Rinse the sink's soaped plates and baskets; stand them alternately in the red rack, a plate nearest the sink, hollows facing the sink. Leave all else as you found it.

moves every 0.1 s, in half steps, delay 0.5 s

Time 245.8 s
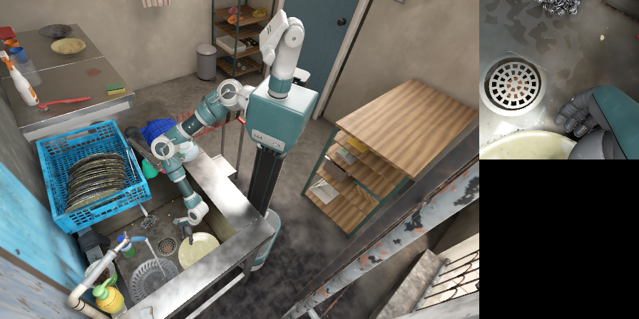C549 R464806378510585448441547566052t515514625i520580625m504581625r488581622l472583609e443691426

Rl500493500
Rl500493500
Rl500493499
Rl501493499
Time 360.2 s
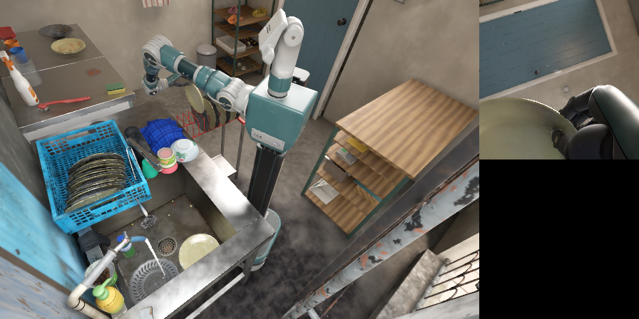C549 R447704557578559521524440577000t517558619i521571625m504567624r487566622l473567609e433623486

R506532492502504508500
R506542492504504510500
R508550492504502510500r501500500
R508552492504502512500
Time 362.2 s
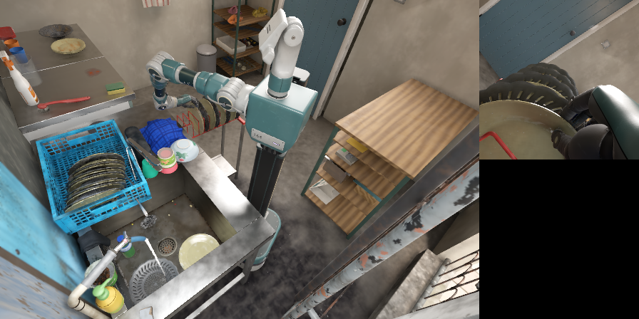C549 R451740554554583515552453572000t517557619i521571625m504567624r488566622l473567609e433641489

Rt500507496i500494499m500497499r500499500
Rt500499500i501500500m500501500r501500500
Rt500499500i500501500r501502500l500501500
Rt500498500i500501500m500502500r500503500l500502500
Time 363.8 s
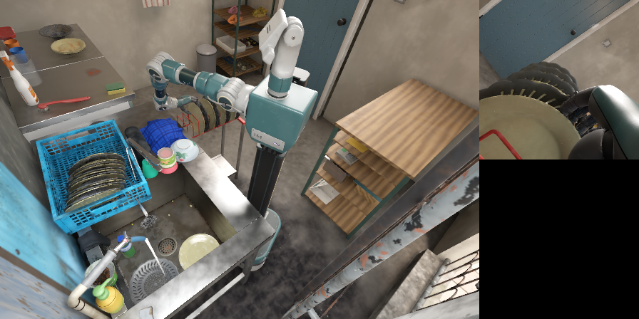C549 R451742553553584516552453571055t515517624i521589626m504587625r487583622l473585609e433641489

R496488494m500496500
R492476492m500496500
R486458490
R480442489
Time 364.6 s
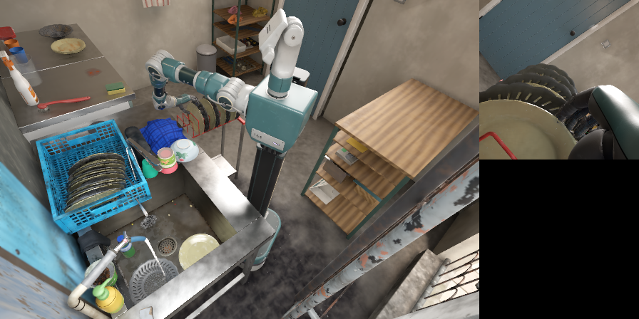C549 R450738553552584516552453571053t515514624i521581626m504582625r488581622l473583609e433639489

R555472398490522494500
R569494390488526492500
R575510384486526490500
R575516384486526490500
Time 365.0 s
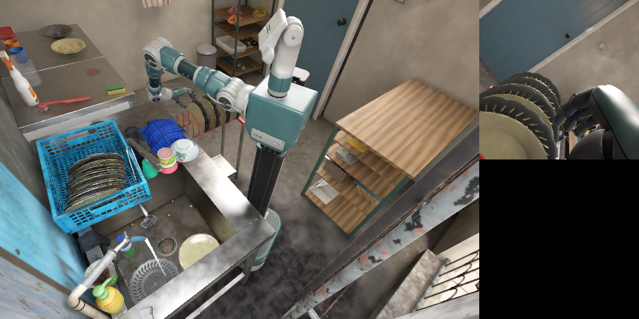C549 R446723548552584516553453571052t515514624i521580626m504581625r488581622l473583609e433625486

R573518382488524490500
R571518380488524490500
R569516380486522490500
R567516378486522490500
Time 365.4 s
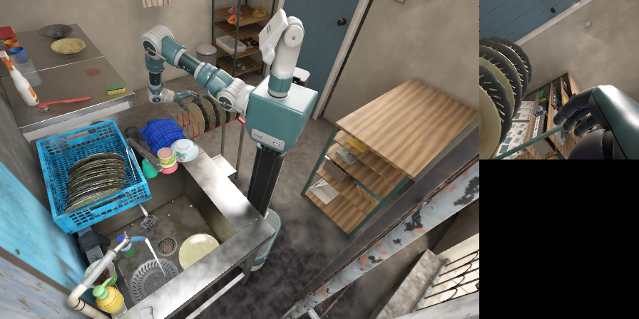C549 R458718526557582501562456565052t515514624i521580626m504581625r488581622l473583609e435613483

R565516376486520490500
R563514374488518490500
R559514372488516492500
R555512370488516492500
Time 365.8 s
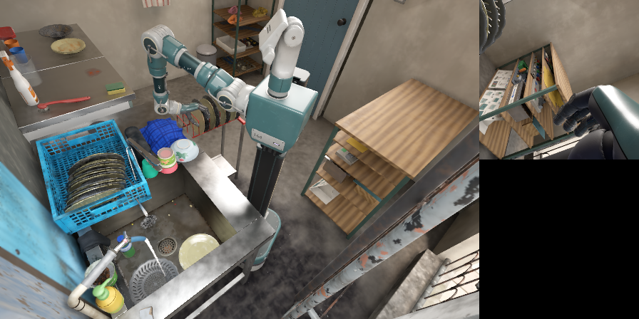C549 R472721501561578484570457558052t515514624i521580626m504581625r488581622l473583609e435612484

R551510369488514494500
R549506369488512496500
R542506367486512496500
R536508365486510498500
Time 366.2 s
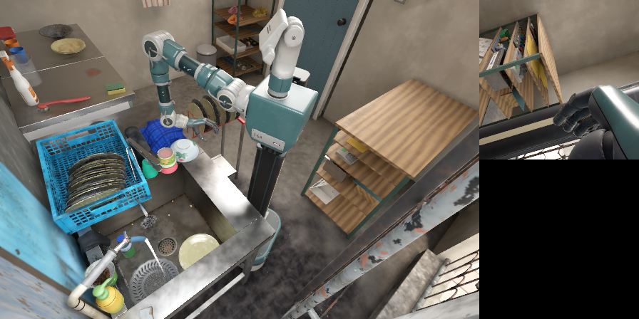C549 R484723479562572471574458553052t515514624i521580626m504581625r488581622l473583609e435617485

R530510363486508500500
R524512363488508504500
R514518364488506506500
R504524364488502510500e497602456
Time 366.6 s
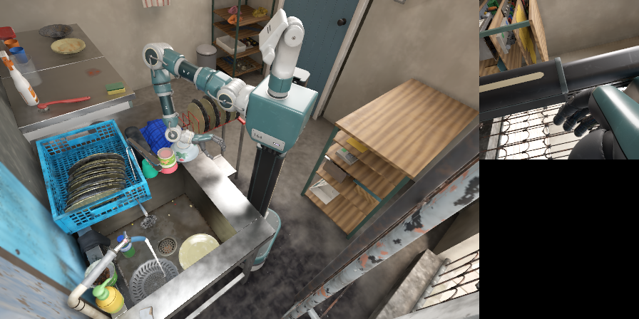C549 R495725448562567458577459549052t515514624i521580626m504581625r488581622l473583609e433628487

R494530364488500516500
R486534366489496522500
R477544375491492528500
R469552379493490534500
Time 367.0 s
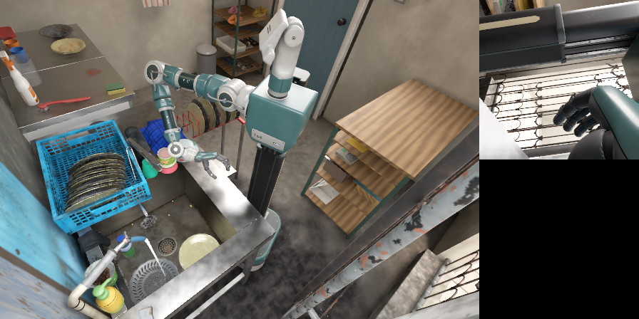C549 R500727420559563449580464548052t515514624i521580626m504581625r488581622l473583609e432646485

R461560389497488540500
R457568397499486544500
R450574407499484550500
R444580419501482552500
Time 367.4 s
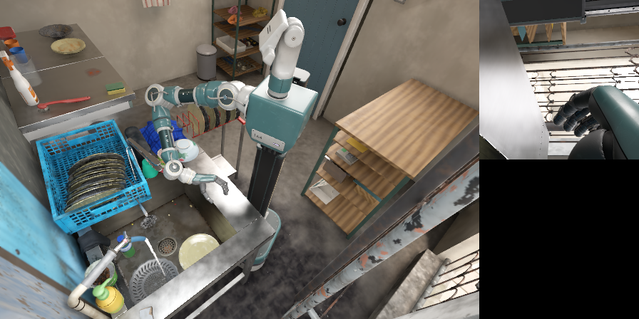C549 R498734392552566446582478553052t515514624i521580626m504581625r488581622l473583609e431668473

R436584432503480554500
R432588442505480556500
R425588452505480556500
R419588464503480556500
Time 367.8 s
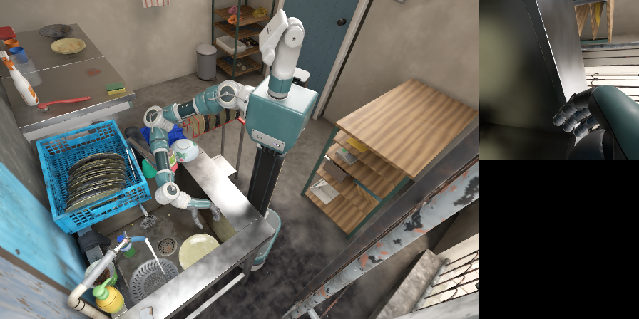C549 R488748369537577449579502561052t515514624i521580626m504581625r488581622l473583609e433680452

R411588478503480554500
R408588488501480550500
R404584499501482546500
R406578507499486542500
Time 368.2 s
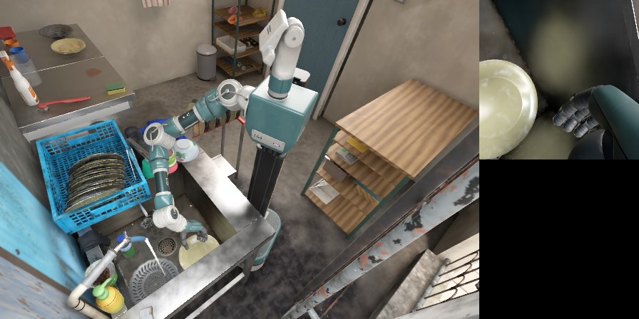C549 R473766355513588455564528572052t515514624i521580626m504581625r488581622l473583609e437685431

R422562512499488532500
R446542513499492522500
R472522511500496512500
hold
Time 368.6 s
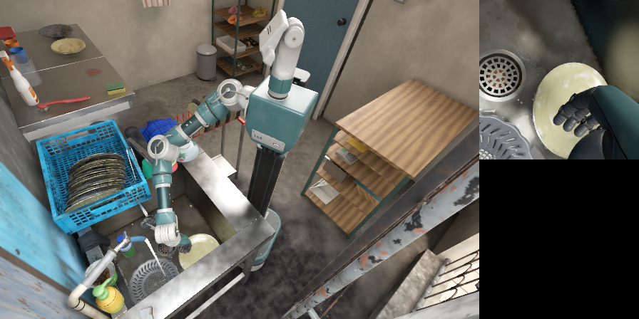C549 R453785350487589456539545580052t515514624i521580626m504581625r488581622l473583609e443688418

hold
hold
hold
hold
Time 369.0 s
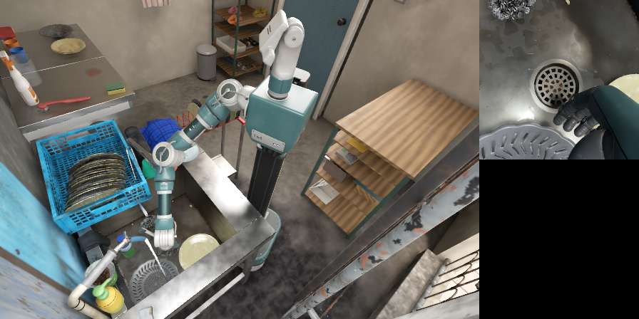C549 R438796351472585455523552582052t515514624i521580626m504581625r488581622l473583609e448691414

hold
R502500504
hold
hold
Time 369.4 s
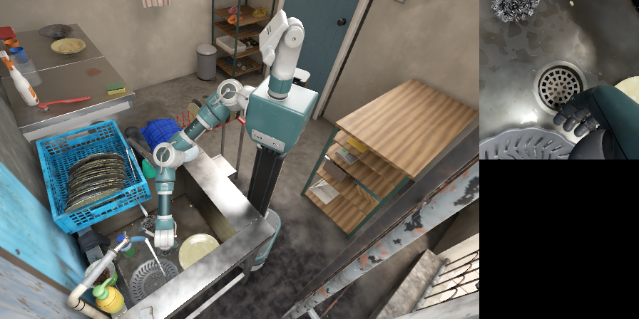C549 R437796352471584455522552583052t515514624i521580626m504581625r488581622l473583609e449692414

hold
hold
hold
hold
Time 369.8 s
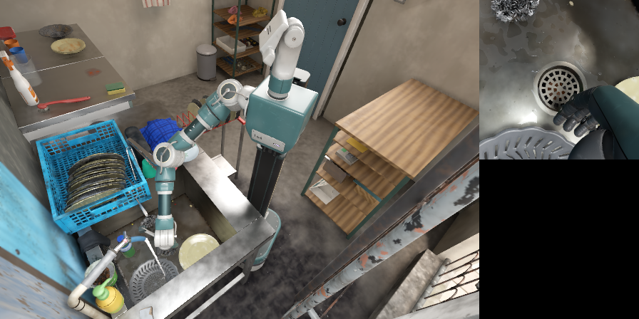C549 R437797352471584455522552583052t515514624i521580626m504581625r488581622l473583609e449692414

hold
hold
hold
hold
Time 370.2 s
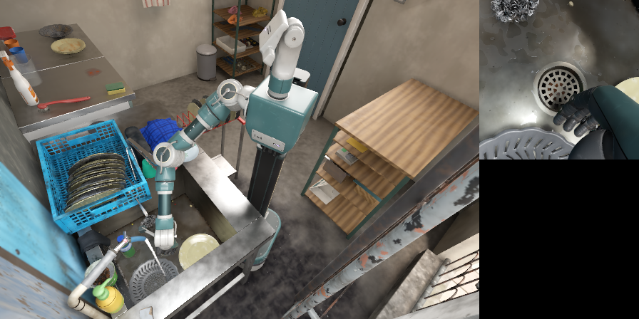C549 R437797352471584455522552583052t515514624i521580626m504581625r488581622l473583609e449692414

hold
hold
hold
hold
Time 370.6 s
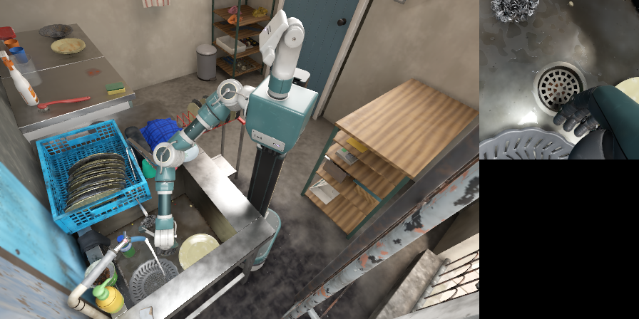C549 R437797352471585455522552583052t515514624i521580626m504581625r488581622l473583609e449692414

hold
hold
hold
hold
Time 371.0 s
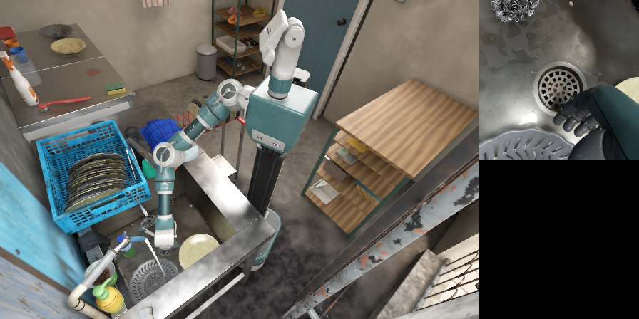C549 R437797352471584455522552583052t515514624i521580626m504581625r488581622l473583609e449692414

hold
hold
hold
hold
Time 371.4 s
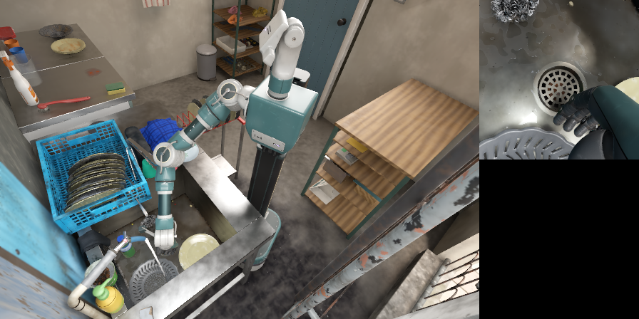C549 R437797352471584455522552583052t515514624i521580626m504581625r488581622l473583609e449692414

hold
hold
hold
hold
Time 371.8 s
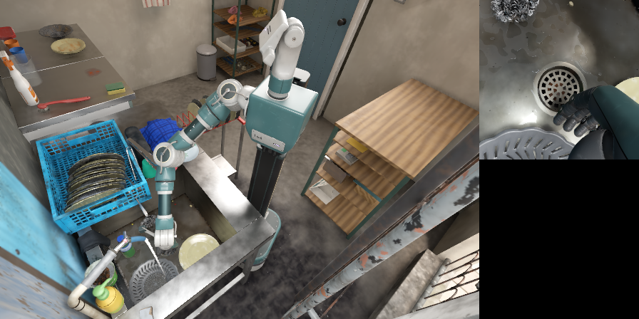C549 R437797352471585455522552583052t515514624i521580626m504581625r488581622l473583609e449692414

hold
hold
hold
hold
